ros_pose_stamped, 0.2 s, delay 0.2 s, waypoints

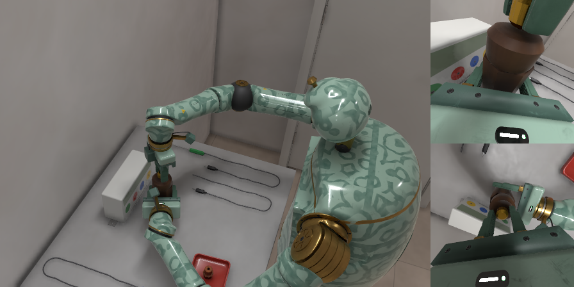R 535 3 174, 0 0 -100, -69 72 0, 32. L 542 -17 74, 35 -90 -26, -93 -36 0, 62. Base. Camera 155 862 1199, 18 -70 -69, -95 -31 6
right_pose: {position: {x: 0.5350, y: 0.0028, z: 0.1738}, orientation: {x: -0.371, y: 0.928, z: -0.002, w: 0.000}}
right_gripper: {position: 0.0317}
left_pose: {position: {x: 0.5418, y: -0.0165, z: 0.0736}, orientation: {x: 0.655, y: -0.450, z: 0.500, w: 0.344}}
left_gripper: {position: 0.0624}
base: {forward: 0.0000, left: 0.0000, turn_left: 0.000}

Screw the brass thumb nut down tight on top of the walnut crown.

right_pose: {position: {x: 0.5355, y: 0.0028, z: 0.1723}, orientation: {x: -0.654, y: 0.756, z: -0.002, w: 0.000}}
right_gripper: {position: 0.0342}
left_pose: {position: {x: 0.5414, y: -0.0165, z: 0.0727}, orientation: {x: 0.654, y: -0.452, z: 0.499, w: 0.345}}
left_gripper: {position: 0.0523}
base: {forward: 0.0002, left: 0.0000, turn_left: 0.000}
